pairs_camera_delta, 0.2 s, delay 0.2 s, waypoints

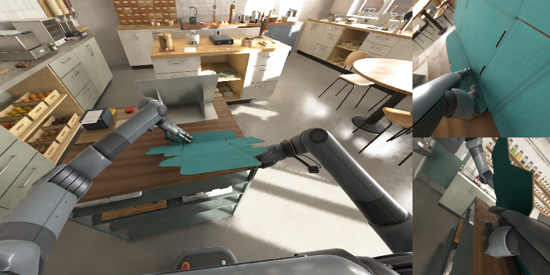R 185 127 550, -37 66 65, -93 -23 -30, 50, tips 28 82 93, 33 143 96, 6 153 102, -22 145 96. L -193 26 717, -29 71 64, -92 -3 -39, 55, tips 28 -82 92, 34 -146 92, 6 -161 90, -22 -147 93. Base. Camera 1412, 0 -69 -72

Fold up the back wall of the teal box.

R: position x=-4 y=-81 z=-4 rotation rx=+0.0 ry=+1.4 rz=-1.4 grip=-1 thumb thumb_x=+0 thumb_y=+0 thumb_z=+0 index index_x=+1 index_y=+1 index_z=+0 middle middle_x=+0 middle_y=+1 middle_z=-1 ring ring_x=+0 ring_y=-2 ring_z=+3 | L: position x=-3 y=+10 z=+7 rotation rx=-2.4 ry=-3.1 rz=+2.6 grip=-14 thumb thumb_x=+0 thumb_y=+0 thumb_z=+0 index index_x=-1 index_y=+1 index_z=+1 middle middle_x=+0 middle_y=+9 middle_z=+13 ring ring_x=+0 ring_y=-4 ring_z=-6
